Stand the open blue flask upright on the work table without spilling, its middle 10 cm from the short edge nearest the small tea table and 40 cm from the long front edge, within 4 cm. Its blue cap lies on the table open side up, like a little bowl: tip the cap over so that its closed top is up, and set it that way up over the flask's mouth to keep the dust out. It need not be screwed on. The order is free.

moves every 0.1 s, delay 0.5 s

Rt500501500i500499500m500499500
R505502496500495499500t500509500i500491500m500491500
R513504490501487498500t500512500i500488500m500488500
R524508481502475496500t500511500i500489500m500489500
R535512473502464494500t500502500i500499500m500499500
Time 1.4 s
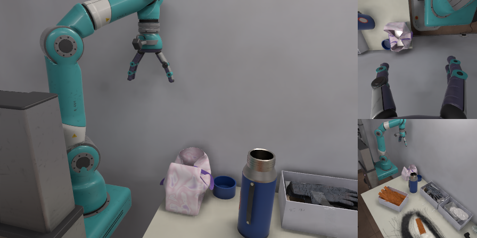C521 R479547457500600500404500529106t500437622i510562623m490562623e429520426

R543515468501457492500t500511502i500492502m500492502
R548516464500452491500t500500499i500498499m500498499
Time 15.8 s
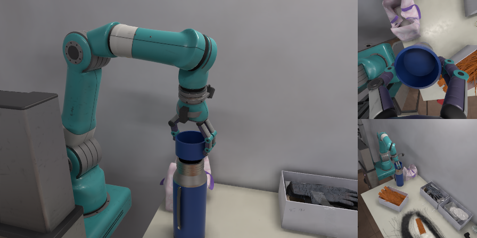C521 R506575404501597526584514448071t500457622i510543623m490543623e447523418

R500506500t500515499i500488500m500487500
R500503500t500505500i500496500m500496500
Rt500499500i500501500m500501500
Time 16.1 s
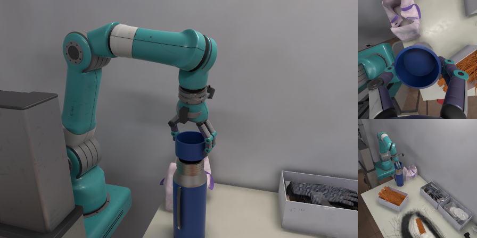C521 R506576404501597526584514448071t500457622i510543623m490543623e447523418

Rt500498500i500502500m500502500
Rt500497500i500503500m500503500
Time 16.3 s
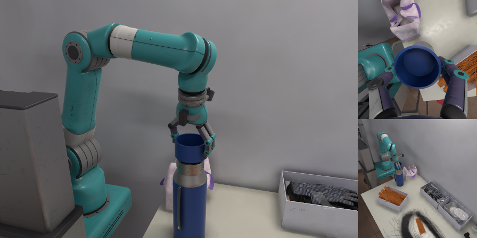C521 R506578404500597526584514448071t500457622i510543623m490543623e446523418

Rt500497500i500503500m500503500
hold
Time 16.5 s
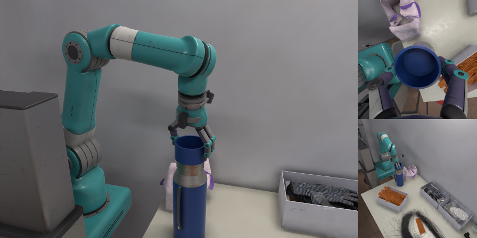C521 R506579404501597526584514448072t500457622i510543623m490543623e447523418

Ri500501500m500501500
R500500500501500500500t500496500i500503500m500503500
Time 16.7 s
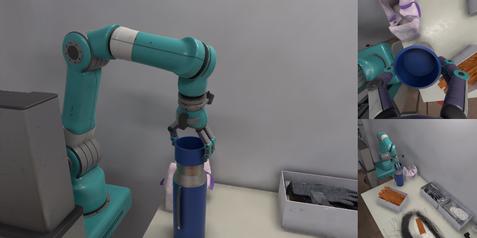C521 R506579404501597526584514448075t500455622i510544623m490545623e446523418

R500500500505501497500t500494500i500505500m500505500
R499501499509501493500i500505500
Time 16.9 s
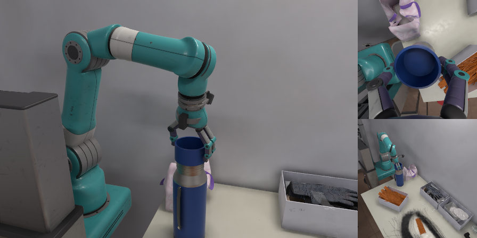C521 R506579404501597526584514448079t500453622i510546623m490547623e446523418

R498502498515502488500
R498502498521503484500
R498502497525504482500
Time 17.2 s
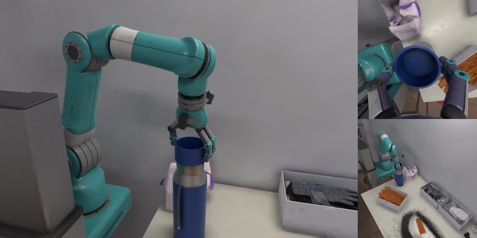C521 R506579404501597526584514448080t500453622i510547623m490547623e447523418

R499503497527503480500
R499504498527503480500
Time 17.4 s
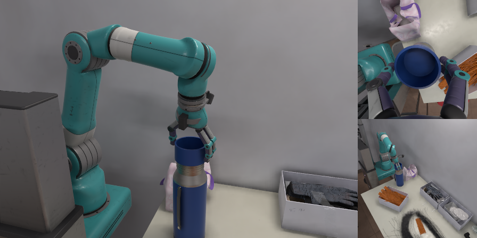C521 R506579404503595530584514448087t500449622i510550623m490551623e445523418

R499504498527503480500
R499504498528502479500
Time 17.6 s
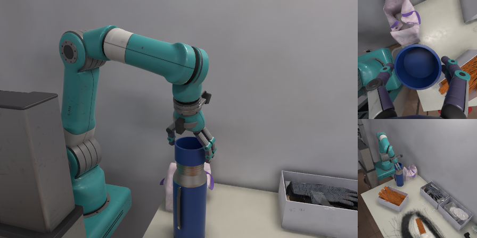C521 R506579404513590541585512448090t500447622i510552623m490552623e443522416

R499504498527501479500t500501500m500499500
R499505499525501481500t500506501i500497501m500496501
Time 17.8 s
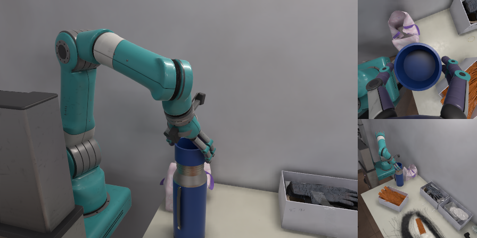C521 R506580404526579556585510448091t500447622i510552623m490552623e443523414

R499504499523501483500t500504500i500497500m500496500
R500503499518501486500t500504501m500497501
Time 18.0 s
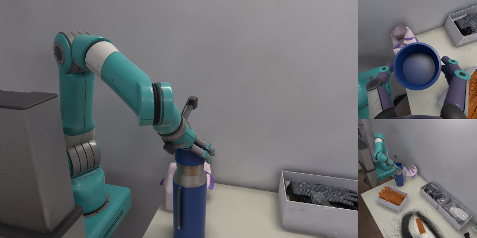C521 R506580404538562569585507448091t500447622i510552623m490552623e444524410

R500502499512500490500t500508501i500494501m500494501
R500501501506500495500t500502500i500497500m500496500
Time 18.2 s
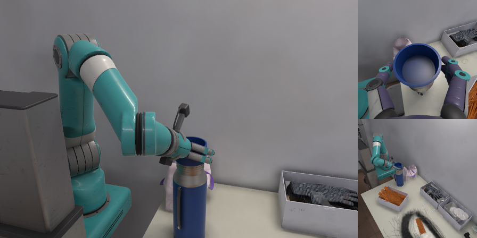C521 R506580403547540579585504448091t500447622i510552623m490552623e446526403

Rt500501499i500497499
Rt500500499i500498499m500498499
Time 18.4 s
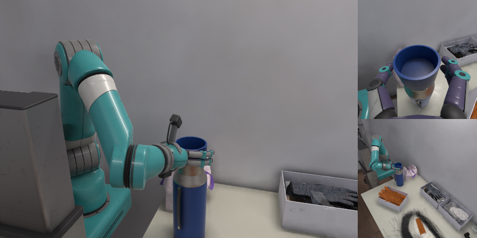C521 R505581403551519584585502447087t500450623i510551624m490550623e449529397

R500500500t500501499i500497499m500497499
Rt500503500i500495500m500496500
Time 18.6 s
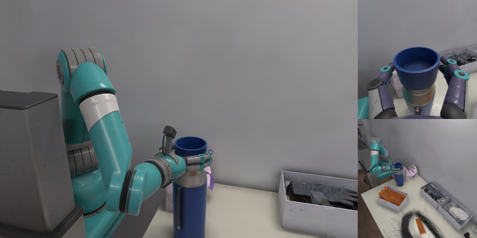C521 R506581403553504585585500447083t500451623i510549624m490548624e451532393

Rt500499500i500495500m500499500
Rt500503500i500498500m500497500
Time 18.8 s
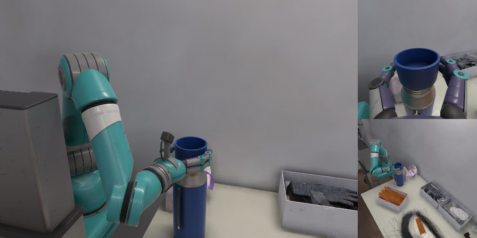C521 R506581403553500585585500447077t500455623i510546624m490545624e451532392

Rt500511500i500493500m500492500
Rt500519499i500488500m500486500
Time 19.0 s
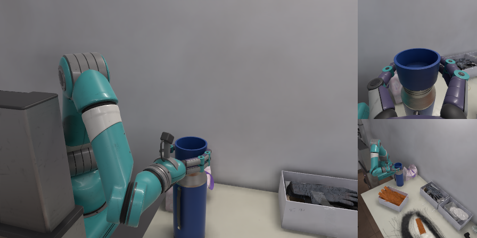C521 R506581403553500585585500447076t500454622i510545623m490544623e451532392

Rt500521499i500485500m500484500
Rt500522498i500483499m500483499
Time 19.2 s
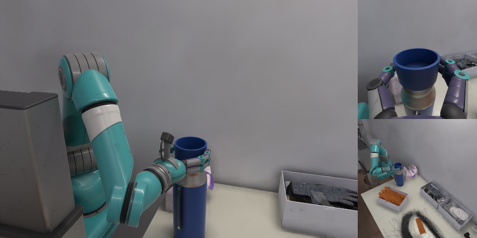C521 R506581403553500585585500447075t500454622i510543623m490543623e451532392

hold
hold
hold
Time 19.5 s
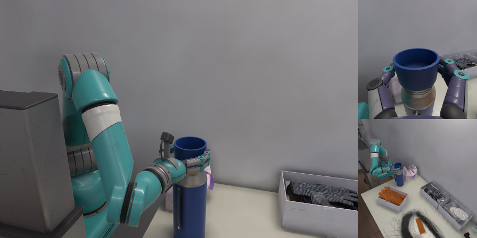C521 R506581403553500585585500447071t500456622i510542623m490541623e451532392

R500494500503499504500
R500487500506499509500
R500484500512500520500
R500484501518500529500
R500484500522500536500
R500485500523500539500
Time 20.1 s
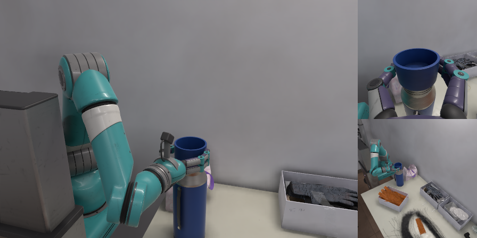C521 R506581403553500585585500447071t500456622i510541623m490541623e451532393

R500487500524500540500
R500489500524500540500
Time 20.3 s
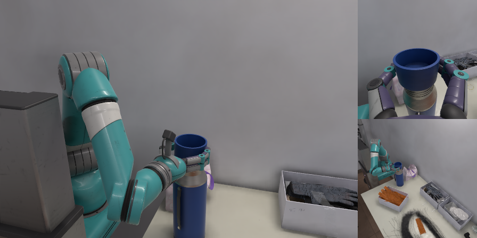C521 R506578403552500585585510448071t500456622i510541623m490541623e450531394

R500491500524500540500
R499494501524501540500
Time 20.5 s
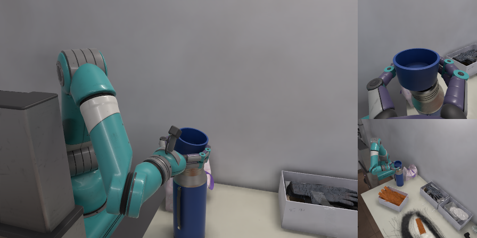C521 R505575403552500585579537451071t500456622i510541623m490541623e449530396

R500497501524501540500
R500499500524500540500
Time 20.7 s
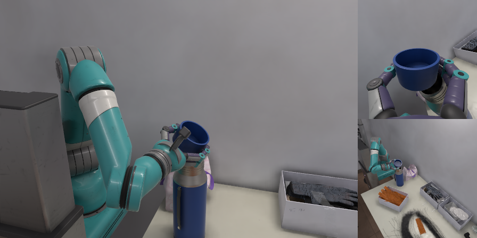C521 R505572403552500585564565460071t500456622i510541623m490541623e448529397

R500501500525500540500
R500504500525500540500
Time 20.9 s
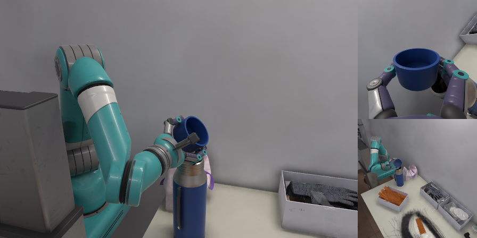C521 R506569403552500585543587474071t500456622i510541623m490541623e448528398

R500507500524500540500
R500509500524500540500
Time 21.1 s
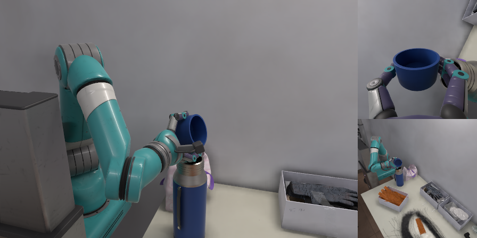C521 R505568403553500585516598490071t500456622i510541623m490541623e447528399

R500511500524500540500
R500512500523500540500
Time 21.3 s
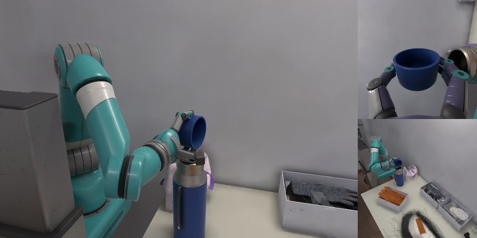C521 R505568403553500585487599508071t500456622i510541623m490541623e447528399

R500513500522500538500
R500513500520500534500
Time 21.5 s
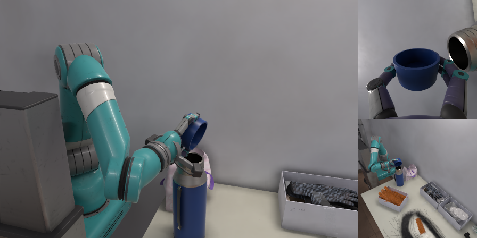C521 R505569403553500585461588525071t500456622i510541623m490541623e448529398

R500510500515500525500
R500506500510500517500
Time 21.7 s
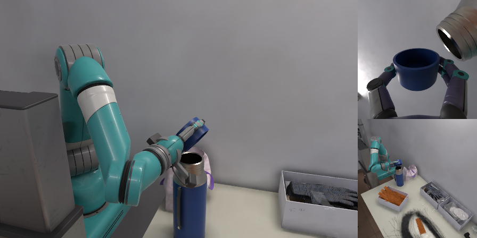C521 R505571403553500585438568539071t500456622i510541623m490541623e448529397

R500503500506500509500
R500502500503500505500
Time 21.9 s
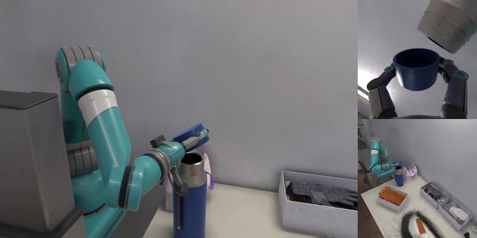C521 R505574403553500585422541548071t500456622i510541623m490541623e449530396

hold
hold
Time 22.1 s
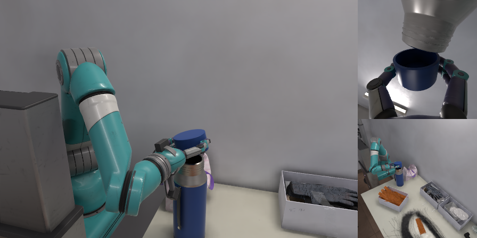C521 R505577403553500585416515552071t500456622i510541623m490541623e450531395

hold
R500502501
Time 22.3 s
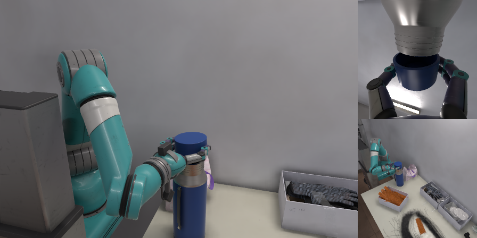C521 R505578403553500585415503553071t500456622i510541623m490541623e450531394

R499504501
R499507501
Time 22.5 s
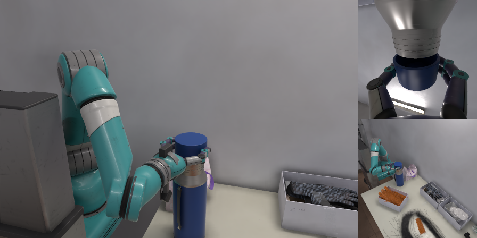C521 R505578403553500585415500553071t500456622i510541623m490541623e450531394

R500509500
R500512500
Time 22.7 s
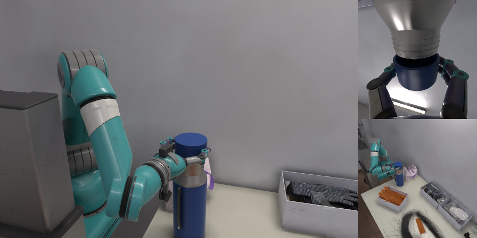C521 R505578403553500585415500553071t500456622i510541623m490541623e450531394

R500513500
R500514500
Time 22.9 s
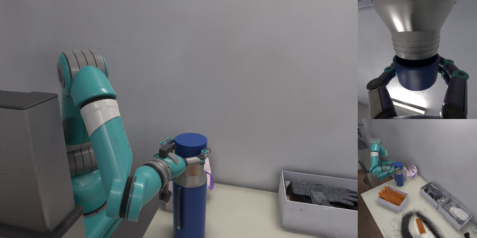C521 R505579403553500585415500553071t500456622i510541623m490541623e450531394

R500513500
R500511500
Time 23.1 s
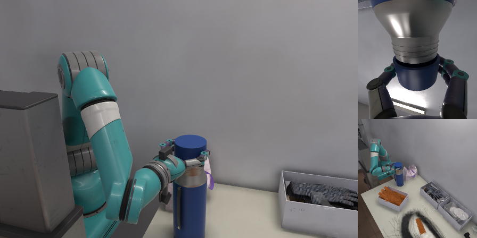C521 R505581403553500585415500553071t500456622i510541623m490541623e451532393

R500509500
hold
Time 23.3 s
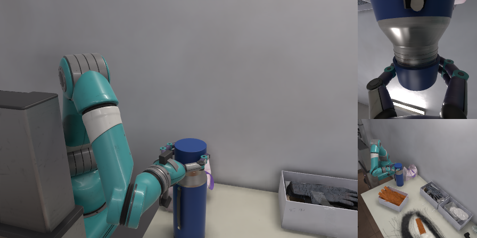C521 R505583403553500585415500553071t500456622i510541623m490541623e452533391

hold
R500500500
